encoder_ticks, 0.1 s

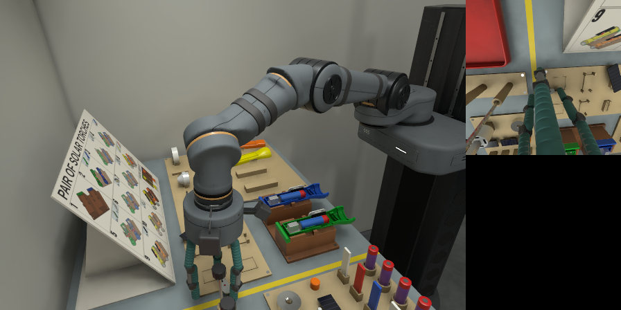R joints -20 -2 67 42 -24 80 -40, 702 242 825, 7 1 -100, 64 -77 4, 67. Torso joints 702. Base. Camera 768 640 1324, -25 -84 -48, -95 31 -6
1825,2026,2808,2524,1775,2957,1589,67,702,0,0,2048

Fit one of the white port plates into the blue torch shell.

1825,2026,2807,2525,1775,2957,1589,53,702,0,0,2048
